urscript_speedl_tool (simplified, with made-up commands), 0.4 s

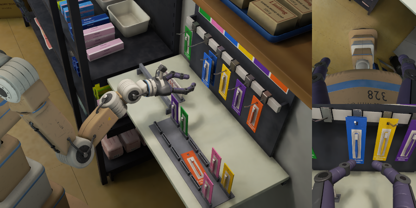R 127 920 973, 88 20 43, 44 -1 -90, 29, tips 0 -23 146, 0 22 147. L -472 686 1048, 0 100 0, 89 0 -45, 126, tips 0 75 146, 0 -74 147. Base. Camera 1124, 1 73 68, 100 -1 0

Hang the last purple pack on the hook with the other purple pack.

right: speedl(in_tool([-0.111, 0.107, -0.150, 0.04, 0.03, 0.02]), a=5)
right: rq_move(196)
right: set_thumb([0.000, 0.000, 0.000])
right: set_index([0.000, 0.000, 0.000])
left: speedl(in_tool([0.000, 0.000, 0.000, 0.00, 0.00, 0.00]), a=5)
left: rq_move(0)
left: set_thumb([0.000, 0.000, 0.000])
left: set_index([0.000, 0.000, 0.000])
set_base([0.000, 0.000, 0.000])
